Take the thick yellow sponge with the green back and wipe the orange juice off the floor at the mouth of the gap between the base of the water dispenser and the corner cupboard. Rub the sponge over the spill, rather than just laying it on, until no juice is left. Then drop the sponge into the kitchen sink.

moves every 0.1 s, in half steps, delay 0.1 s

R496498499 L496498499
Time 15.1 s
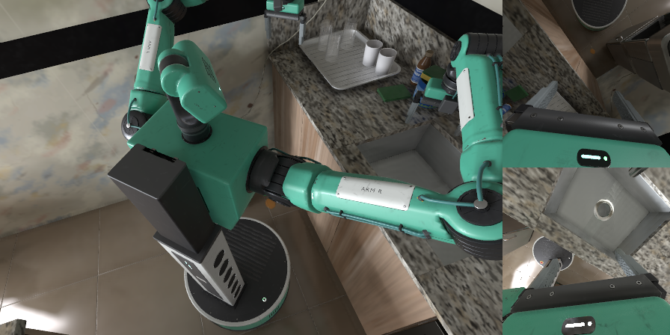C554 R606645385500600501589501455110e577604297 L514629482500600500411500546110e421590481

R498500499
R503506503504498499500
R514518509511494497500
R525530519516488495500
R532540529521484492500e532566493
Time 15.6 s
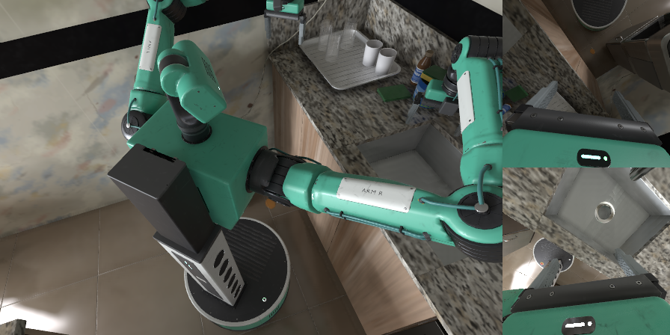C554 R607647386500600504590502456110e578607296 L514629482500600500411500546110e421590481

R536550545526480490500e539584496
R535554562532474485500e543596503
R529552579535470482500e544598514
R519546597536466480500e547604530
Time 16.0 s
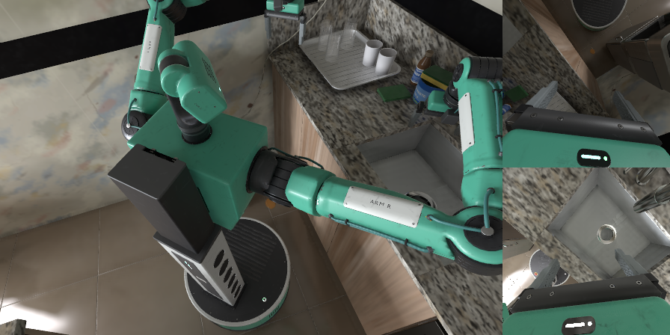C554 R615657395505597524595502470110e585624295 L514629482500600500411500546110e421590481

R510538613535464478500e549606543
R497526621533464475500e545594555
R483512623533466475500e537580560
R475500616531468474500e532572563
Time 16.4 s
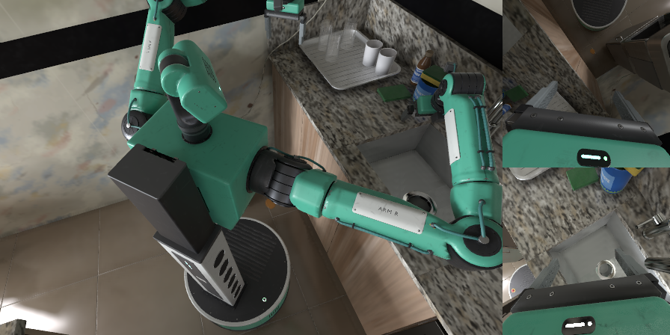C554 R619665418510587549599491495110e595644304 L514629482500600500411500546110e421589481

R472490600526472477500e525554559 Le507500498
R469486582523476480500
R472484560518482485500
R483492532509490492500
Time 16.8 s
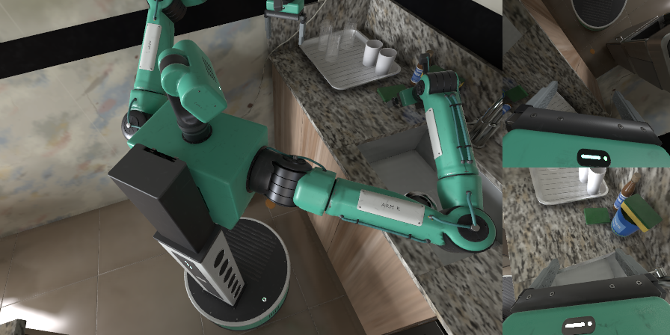C554 R614665440511573567596474512110e601656316 L514630482500600500411500546110e421589481

R492494512
R496496501503500499500
hold
hold
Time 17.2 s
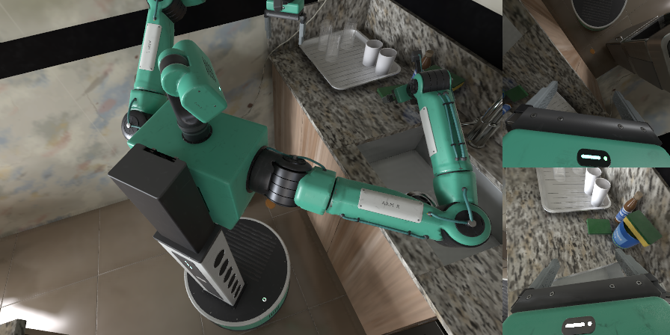C554 R612664444511570571594470515110e601658319 L514629482500600500411500546110e421589481

hold
hold
hold
R497496497
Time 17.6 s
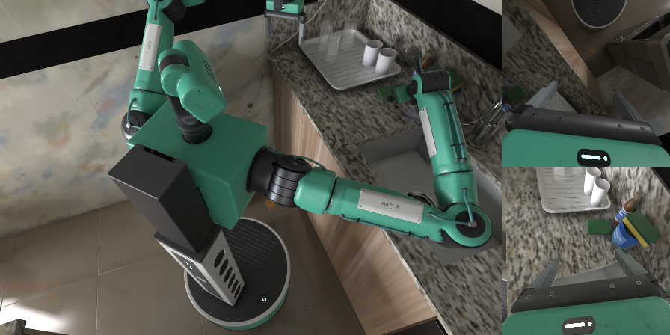C554 R612664444511570571594470515110e601658318 L514629482500600500411500546110e421589481

hold
R496496499
hold
hold
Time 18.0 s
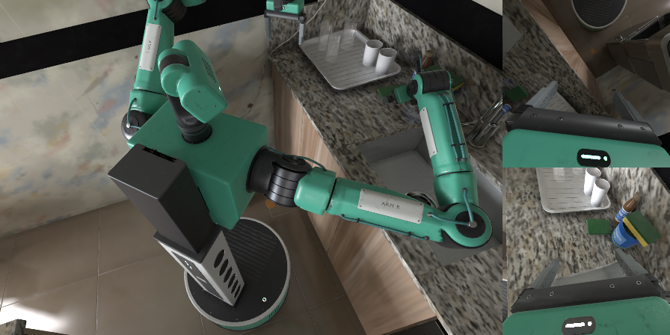C554 R612664444511570571594470515110e601658318 L514629482500600500411500546110e421589481

R520498515491498495500
R544498533482496490500e520540586
R564502550475494486500e522538614
R574502556473494481500
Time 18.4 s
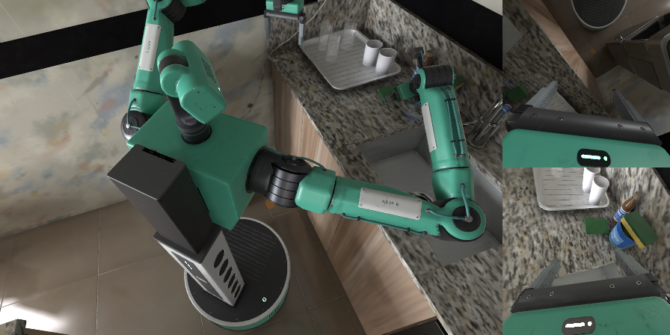C554 R617664447512573567593468518110e603662327 L514629482500600500411500546110e421589481

R576500556471494480500
R577498554471494480500
R579498555471496480500
R581498556471496480500
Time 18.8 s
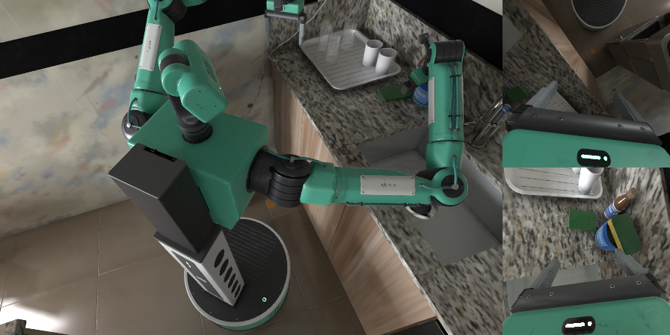C554 R634665459519583552587461530110e606665352 L514630482500600500411500546110e421589481

R581500556473494481500
R581500554473494481500
R582502552475496481500
R579502549478496482500
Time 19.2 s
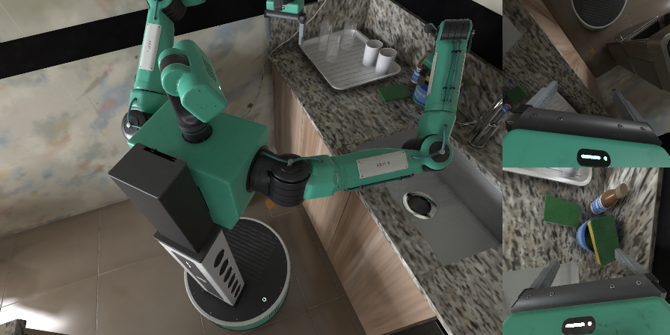C554 R651666471528589535580458543110e603659376 L514630482500600500411500546110e421589481

R564502537483496486500
R544500525489498490500
R524498510494500494500
hold
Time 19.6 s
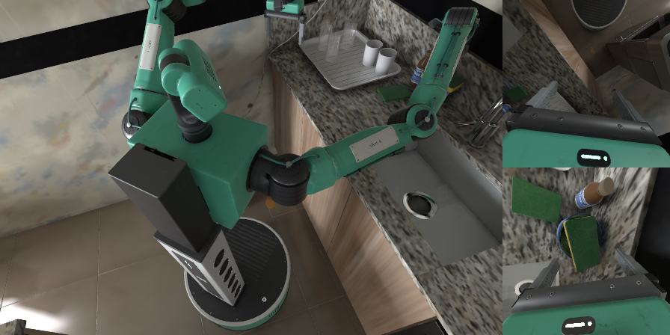C554 R665667480534591524576458550110e597649394 L514630482500600500411500546110e421589481

hold
hold
hold
hold
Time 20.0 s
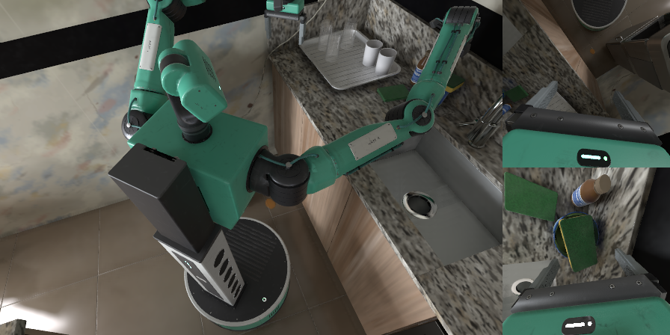C554 R667667480536590523575457550110e596648396 L514629482500600500411500546110e421589481

R494498500
hold
hold
hold
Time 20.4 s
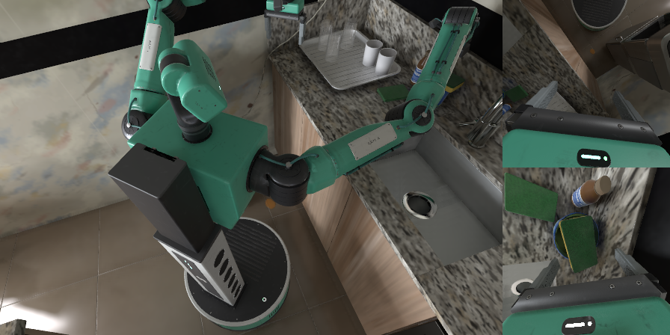C554 R666667480536590523575457550110e596649396 L514629482500600500411500546110e421589481

R497514497499502502500
R499532496496502505500
R501546496495502509500
R503548499495502509500
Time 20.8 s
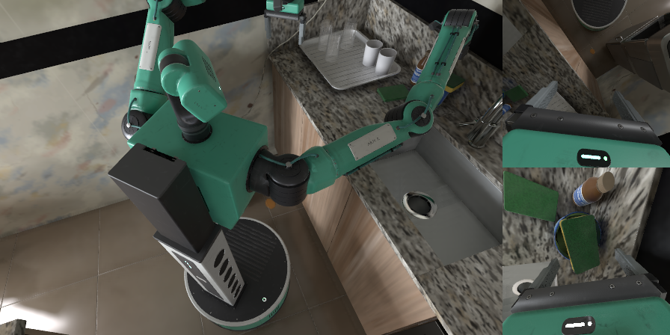C554 R667670480534591522576459550110e596650396 L514629482500600500411500546110e421589481

R501544498496502507500
R499540496496502507500
R497534497
R496530499
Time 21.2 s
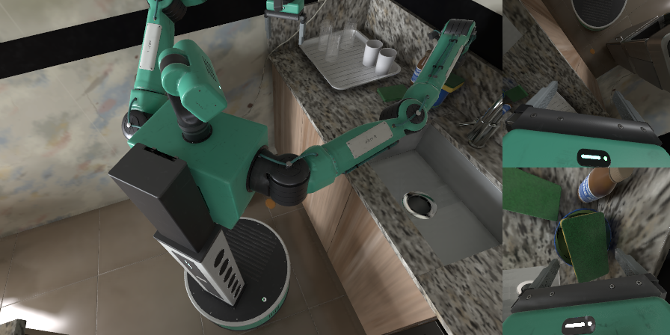C554 R668681480529594518579466550110e594651400 L514630482500600500411500546110e421589481

R497524497
R495518496500502500500
R488502492497502503500
R479490487495500509500
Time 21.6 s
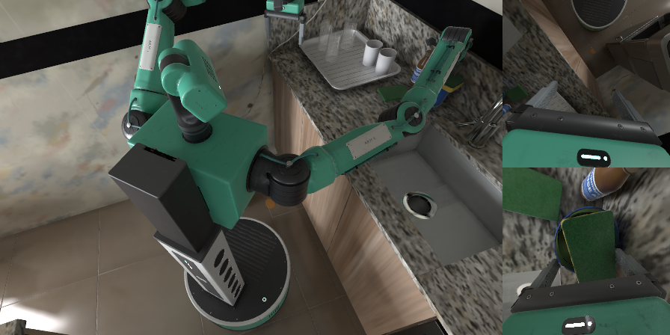C554 R668687480528594518580467550110e594654400 L514629482500600500411500546110e421589481

R475484486494500513500
R475484486492500512500
R475484486492500512500
R477484486492500510500
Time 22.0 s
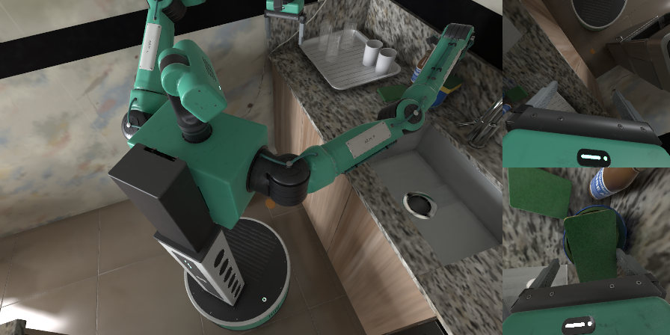C554 R664685478521597513582475551110e593652402 L514629482500600500411500546110e421589481

R482490490496500507500
R489494494
hold
hold
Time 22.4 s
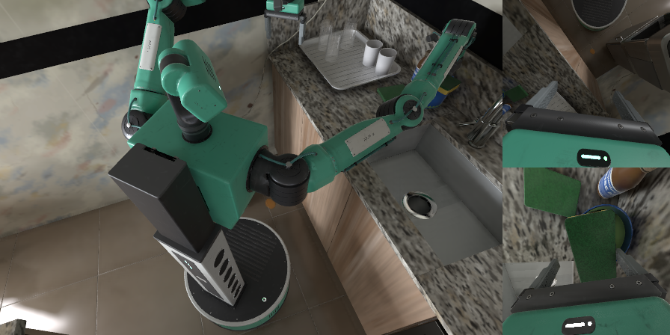C554 R662683476515598510583482552110e592650403 L514629482500600500411500546110e421589481

R497496497500500500460
R494496498500500500460
R494496498500500500460
R495498496500500500465
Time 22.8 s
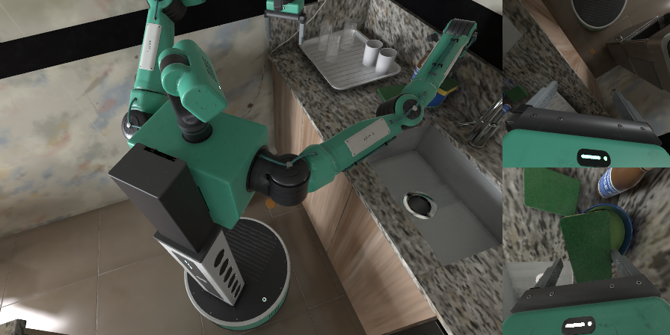C554 R662683476515598510583482552085e592649403 L514629482500600500411500546110e421589481

hold
hold
R495498496
R493490496
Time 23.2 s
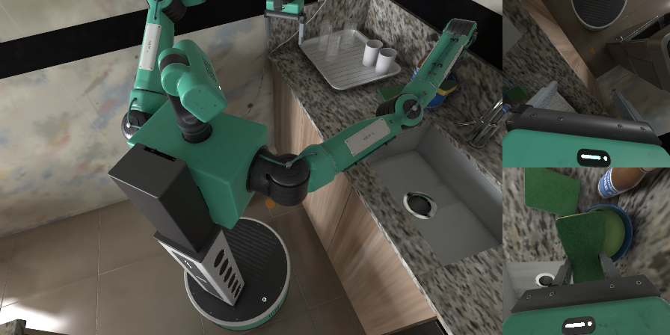C554 R662683476515598510583482552051e592649403 L514629482500600500411500546110e421589481

R490478492501500498500
R481466488
R470460482501500498500e517506466
R454458473503500497500e528514446 Le508506502
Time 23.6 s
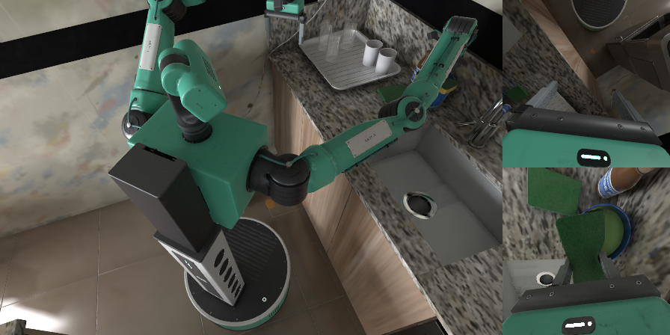C554 R660679475516598510583481552051e594650400 L514630482500600500411500546110e421589481

R447464468
R462478475
R482490490500500500500
hold
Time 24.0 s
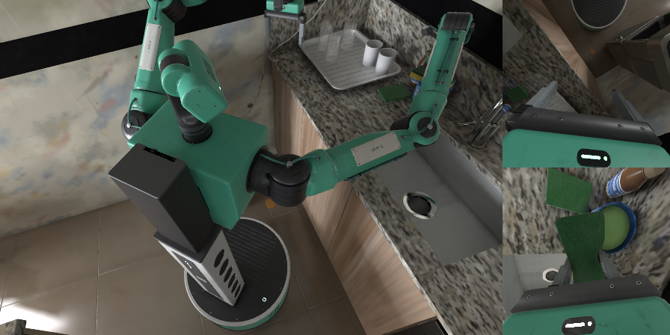C554 R652673470518598511583479552051e599654389 L514629482500600500411500546110e421589481

hold
hold
R467484506507502504500 L483498493499500496500
R434472514515502507500 L468498488496500492500
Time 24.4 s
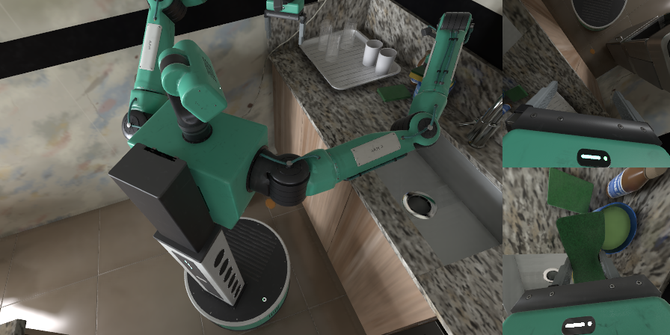C554 R652673470518598511583479552051e599654388 L514630482500600500411500546110e421589481

R408462523518502508500 L447496483493500489500
R396458527520504509500 L435494479492500487500
R392458528520504511500 L432496478490500484500
R393460531518504510500 L432496478490500484500
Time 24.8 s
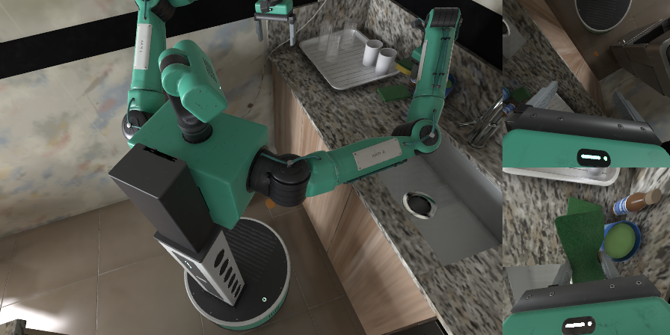C554 R638667473513597521585478549051e600658385 L507629479506600497411507546110e408590485

R395462531516504509500e498496508 L432496476490502486500e415516515
R393462532514504509500e498484508 L432496476490502486500e417516511
R391462532514504509500e494488519 L433496474490500486500e417522509
R390466534513504506500e488496532 L433496474490500486500e418528507
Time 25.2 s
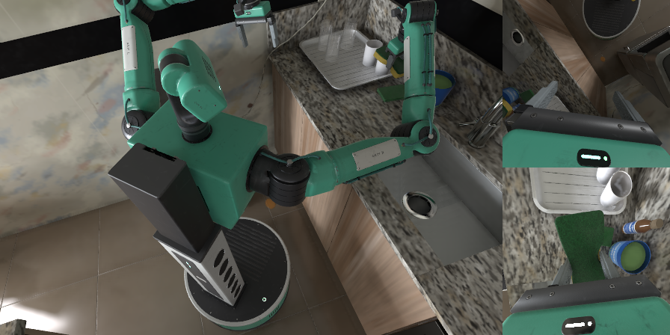C554 R613658481508594533588478542051e600658386 L491629474518598489414521546110e389593488

R390470536509504505500e488484532 L432496476490500484500e417532504
R392474536506504506500e484480535 L432494476490500484500e418534501
R392478536506504506500e479488544 L433494474490500486500e421534497
R391486536504504506500 L434496470490502486500e422538496
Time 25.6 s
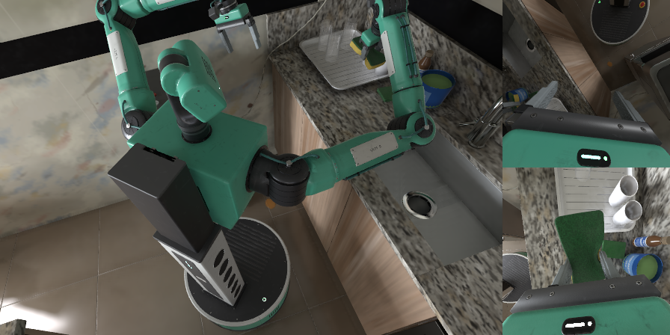C554 R591652488505592539590479538051e598655392 L477628470529594482417534544110e371599489

R391492538503504503500e473484552 L433496472490502486500e423540492
R393498537501504503500e471478550 L435496473490500486500
R393504537499504502500e465480556 L436494471490500486500
R395512538497504503500e460492559 L436494471490500486500
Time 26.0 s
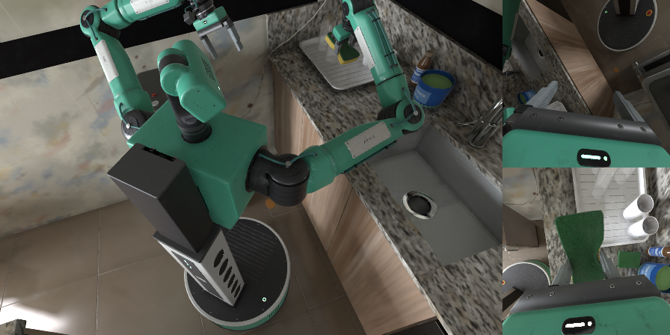C554 R568651497504591541592481535051e592652402 L463628464538589476421545541110e354607486

R397524538497504503500 L436494471490500484500
R402530537496504501500 L436494471490500484500
R405538534494506500500 L438496469492502487500
R407546533494506500500 L439494468492502487500
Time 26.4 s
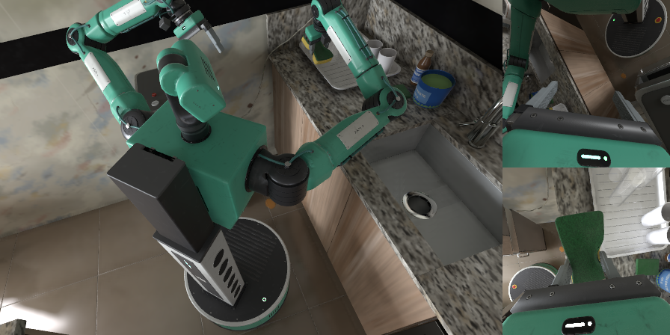C554 R546656506504592538593483532051e583651415 L450627459548582470427557537110e337617481

R410556532494504500500 L437494467490500486500
R415562529492504499500 L437494467490500486500
R418568526492504499500 L439494468490502486500
R423574523492504499500 L440494466490502486500
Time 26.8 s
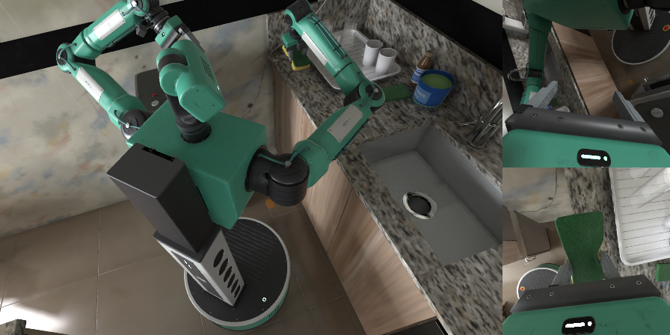C554 R527667513505595532594485529051e572655427 L436626453556574464433567533110e324629473

R431580520492504499500e448526536 L442492466490500486500
R436582517492506499500 L442492466492500485500
R438586516492506499500 L440492466492500485500
R439590514492504499500 L438494463490502486500
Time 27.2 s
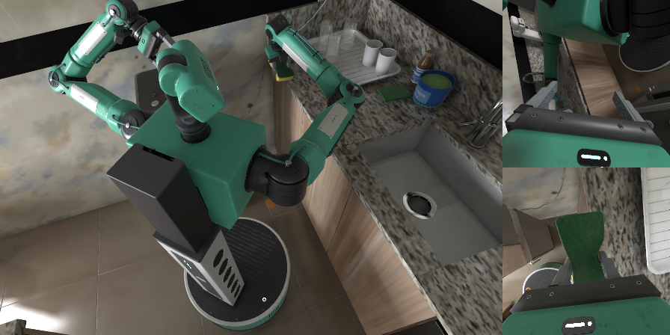C554 R513682518507596526595486527051e561661434 L425625447563566459440575529110e312642462

R444594509492504499500 L438494463490502486500
R449594507492504499500 L442494466490500486500
R453598504494504500500 L442494464492500487500e479566443
R453600502494504500500 L440494464492502487500
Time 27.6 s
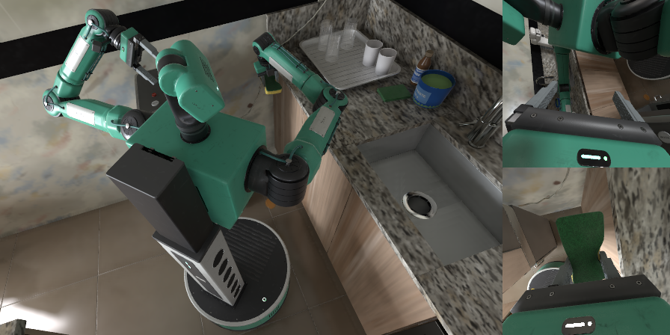C554 R500704522508598518596487524051e550670439 L409624440570555455450584523110e304656448

R458600499494504500500 L440492464490502484500
R461602496494504500500e456540505 L440492464490500484500
R463604492496504501500 L441492462490500486500
R465604491496504501500 L441492460492502487500
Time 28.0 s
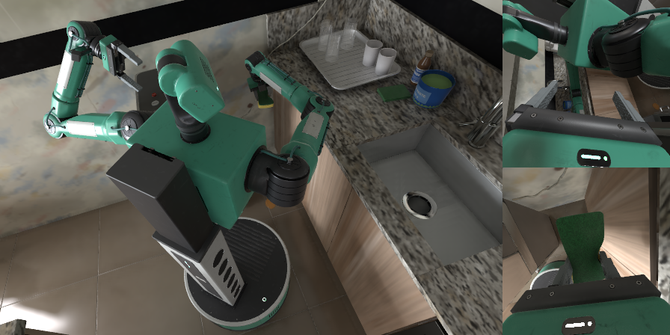C554 R490726522509599513597488522051e540680441 L396623433576543451460590517110e301671435

R468604488496502501500 L443494462492502487500e505562453
R471602484496502501500e457556490 L443494463490502486500
R475604481497504501500 L441492462490502486500
R475604479497504501500 L441492460492500485500
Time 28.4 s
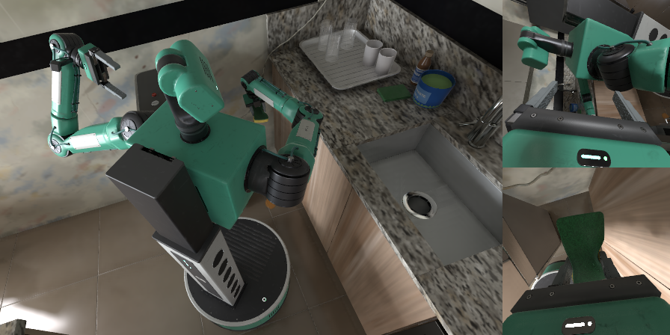C554 R483749520509599509597489520051e532691440 L384622425579532448469595511110e302684425

R478604476 L441492460492500485500
R480606472499502502500 L440492459490502484500
R483604469499504504500 L441492460490502486500
R484602465 L441494460490502486500
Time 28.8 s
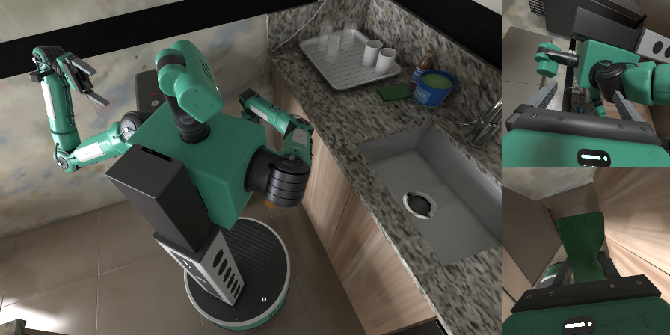C554 R478772516509599507598490518051e524702436 L370621418582519446480598505110e305694415

R485602462501502504500e478542476 L441492460492500487500
R490602459503502505500 L443492461492500487500
R493600456503502505500 L454494466494502487500
R493598451503502505500 L468496475495502490500
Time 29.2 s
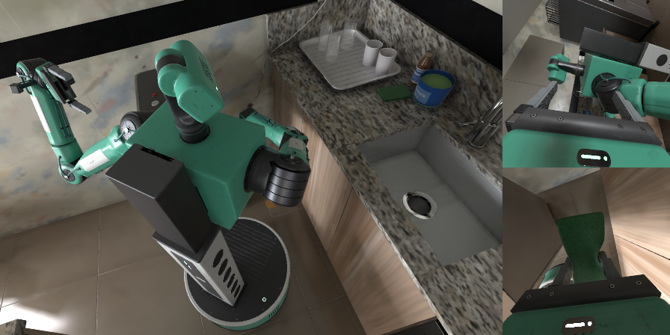C554 R475795508506600506599493516051e520712430 L358619410584507446490600498110e308702407

R494596448503502505500 L484496484
R497596444504502506500
R500590441506502506500e503542459
R501586439506502506500e505538459
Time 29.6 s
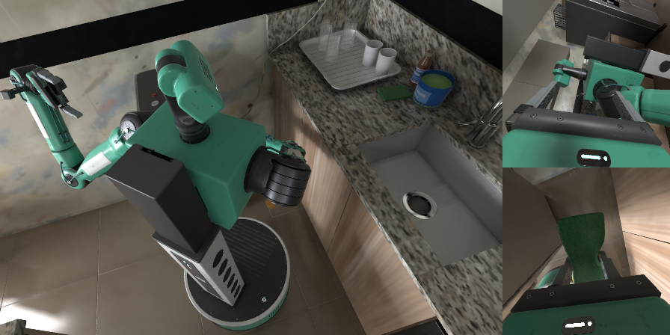C554 R474816498503600508599496514051e517722422 L353619407583502445495600496110e310704404

R500568448504502506500
R501550458503502505500
R501524477
R503508490501500503500
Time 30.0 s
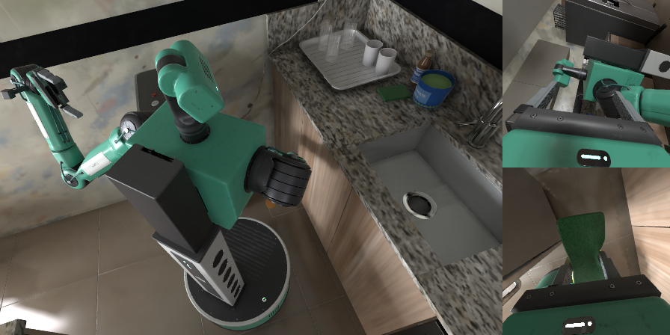C554 R474830488499599511599499512051e518729415 L353619407583502445495600496110e310704404

hold
hold
R498496499
hold
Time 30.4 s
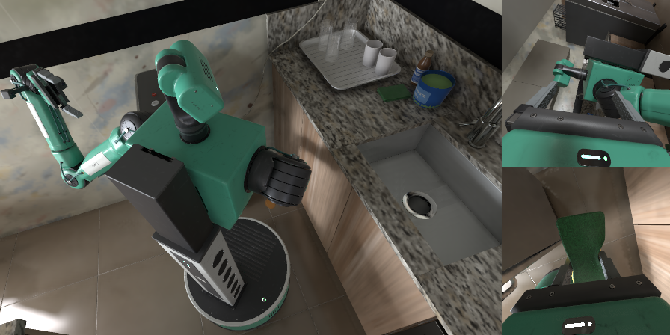C554 R474833486498599512599501512051e519729413 L353619407583502445495600496110e310704404

R502496501 L502498494
hold
L502498494
hold
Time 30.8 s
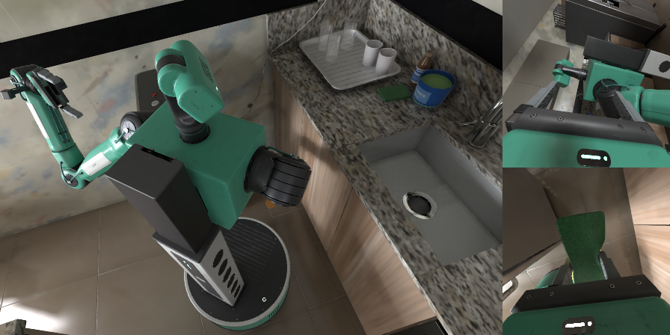C554 R474832486498599512599501512051e519729414 L353619407583502445495600496110e310704404

R501498498
hold
R501500498
R501504498 L501504496e501508504
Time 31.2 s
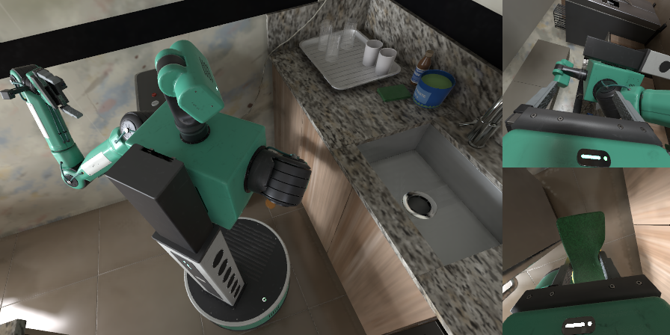C554 R474832486498599512599501512051e519729414 L353619406583502445495600496110e310704404

R501510498e499512502 L501512496e501516504
R501518498e499520502 L501518496e501522504
R500522500e499524502 L501524496e499526502
R500530500e497532501 L501530496e500532500
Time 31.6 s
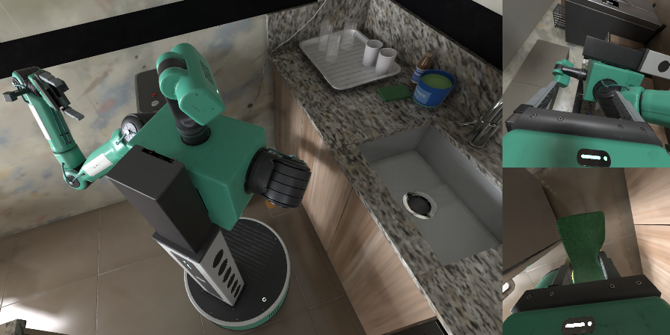C554 R475835486498599512599500512051e519732414 L353621406583502445495600496110e310707405

R500536500e497538501 L501536498e500538500
R501542498e496542501 L501542498e501544498
R501548498e492544499 L501550496e505550497
R501546498e491542501 L501548496e505548497
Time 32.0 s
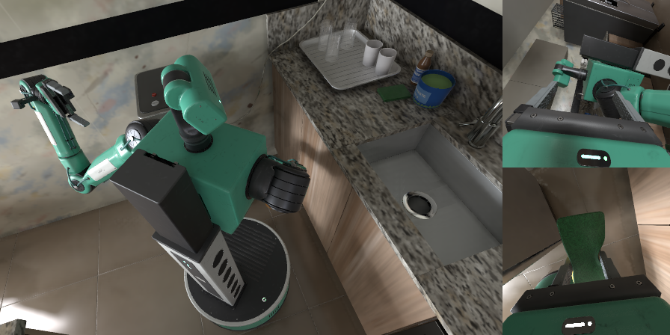C554 R475843486498599512599501512051e518739414 L353630407583502445495600496110e310715404

R501544498e493542502 L501544496e503546497
R501540498e497542501 L501540496e500542500
R500540500e496542501 L501542496e500542500
R500540500e496542501 L501542498e500542500
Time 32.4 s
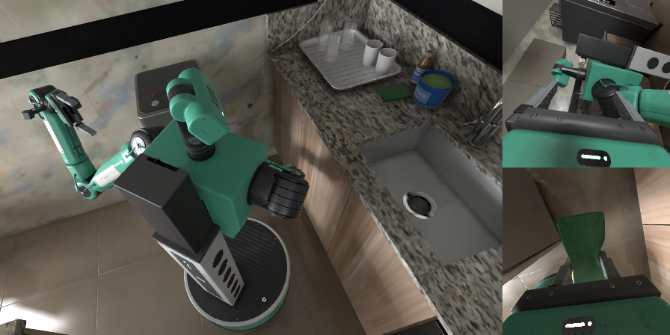C554 R474853486498599512599501512051e517748414 L353640406583502445495600496110e311725404

R501538498e500542500 L501538498e499542502
R501538498e500542500 L501538496e499540502
R503538499e499540502 L501538496e500540500
R501538498e499540502 L501536496e500540500
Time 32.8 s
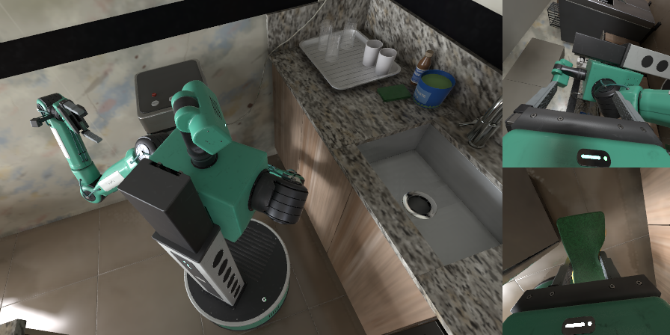C554 R475862486498599512599501512051e517757414 L353648406583502445495600496110e311734404

R500540500e497540501 L501540496e500542500
R500540500e497542501 L501542496e500544500
R500538500e500542500 L501540498e500542500
R501540498e498542499 L501540498e500542500
